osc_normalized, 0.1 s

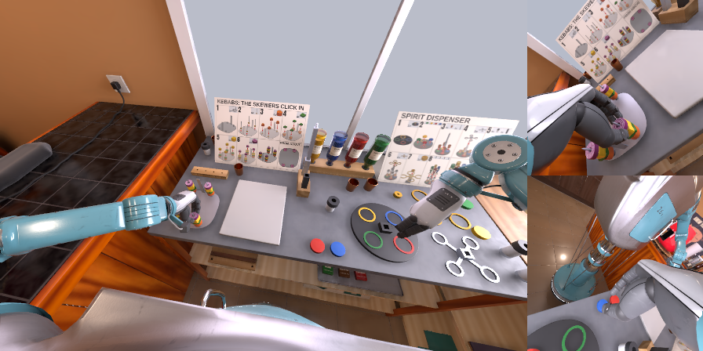R 347 -313 202, 0 0 -100, -59 81 0, 10, tips 15 29 124, 16 65 125, 6 44 74. L 370 291 82, 0 0 -100, -100 0 0, 19, tips 15 -26 124, 21 -61 125, 4 -61 125. Base. Head 9 49. Camera 111 12 622, 65 10 -75, 15 -99 0

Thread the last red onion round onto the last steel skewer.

[0.000, 0.000, 0.000, 0.000, 0.000, 0.000, 0.78, 0.000, 0.000, 0.000, 0.000, 0.000, 0.000, 0.000, 0.000, 0.000, 0.000, 0.000, -0.007, 0.000, 0.000, 0.000, 0.89, -0.001, 0.032, 0.006, 0.001, -0.016, 0.006, -0.001, -0.007, 0.004, 0.000, 0.000, 0.000, 0.000, 0.000]
